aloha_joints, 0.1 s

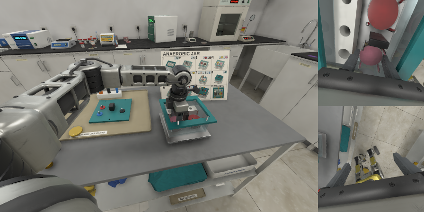R joints 140 57 -101 108 -53 110 -107, 330 -249 360, 0 0 -100, -29 -96 0, 110. L joints 85 38 -91 91 -94 86 4, 487 173 70, 1 0 -100, -75 -66 0, 57. Torso joints 417. Base. Camera 114 43 452, 68 39 -62, 50 -86 0
[1.481, 0.665, -1.581, 1.581, -1.646, 1.498, 0.069, 0.51, 2.447, 0.990, -1.760, 1.892, -0.929, 1.928, -1.869, 1.00, 0.417, 0.000, 0.000, 0.000]

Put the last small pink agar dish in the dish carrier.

[1.475, 0.664, -1.583, 1.582, -1.652, 1.492, 0.069, 0.49, 2.447, 0.990, -1.761, 1.893, -0.930, 1.927, -1.869, 1.00, 0.417, 0.000, 0.000, 0.000]
